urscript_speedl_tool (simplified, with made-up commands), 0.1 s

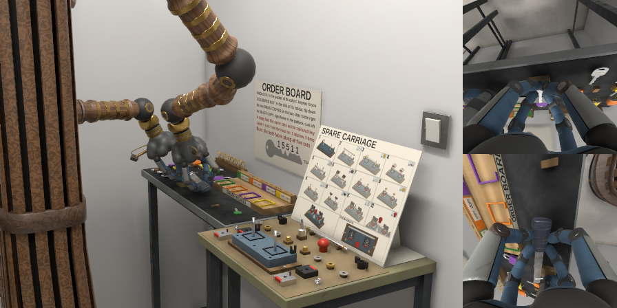R -103 554 1932, 31 93 20, -89 21 40, 36, tips 0 -30 175, 26 8 175, 4 26 177, -25 -6 176. L -191 561 2050, 43 89 13, -82 32 48, 10, tips 0 9 179, 11 -2 179, -1 -20 180, -21 0 179. Base. Camera 598, 0 23 97, 100 0 0

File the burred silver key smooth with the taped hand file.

right: speedl(in_tool([-0.039, 0.035, 0.003, 0.00, 0.00, 0.00]), a=5)
right: rq_move(227)
right: set_thumb([0.000, 0.000, 0.000])
right: set_index([0.000, 0.000, 0.000])
right: set_middle([0.000, 0.000, 0.000])
right: set_ring([0.000, 0.000, 0.000])
left: speedl(in_tool([0.002, -0.003, -0.001, 0.00, 0.00, 0.00]), a=5)
left: rq_move(255)
left: set_thumb([0.000, 0.000, 0.000])
left: set_index([0.000, 0.000, 0.000])
left: set_middle([0.000, 0.000, 0.000])
left: set_ring([0.000, 0.000, 0.000])
set_base([0.000, 0.000, 0.00])
